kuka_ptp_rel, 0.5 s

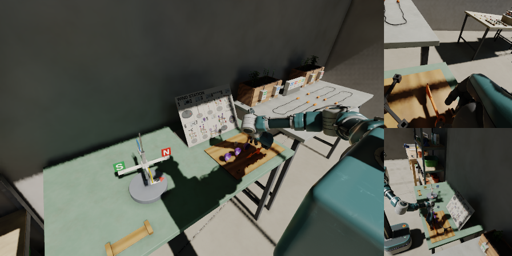R joints 55 59 -79 82 43 -98 169, 488 -486 67, 28 -27 -92, -69 -72 0, 17, tips 15 24 125, 15 70 125, 6 43 74, -10 40 66, -21 39 60. Torso joints 731. Base. Camera 88 270 683, 67 -49 -56, -58 -81 2

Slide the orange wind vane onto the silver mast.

PTP_REL {A1 -2.87, A2 -3.12, A3 -0.15, A4 -5.45, A5 -1.07, A6 4.04, A7 0.15}
GRIP(17.6)
